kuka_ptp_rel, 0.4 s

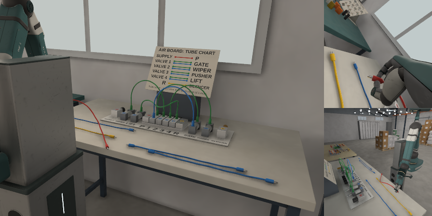R joints 75 23 138 -42 -12, 200 -483 108, -1 -43 -90, 40 -83 39, 1, tips 17 35 106, 18 57 108, 7 45 63. Torso joints 648. Base. Camera -689 588 502, 28 -91 -29, -95 -31 4

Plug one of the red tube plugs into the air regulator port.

PTP_REL {A1 8.91, A2 1.85, A3 -5.48, A4 0.46, A5 -28.65}
GRIP(0.0)
SET_thumb({thumb_x -1.0, thumb_y 0.1, thumb_z -0.1})
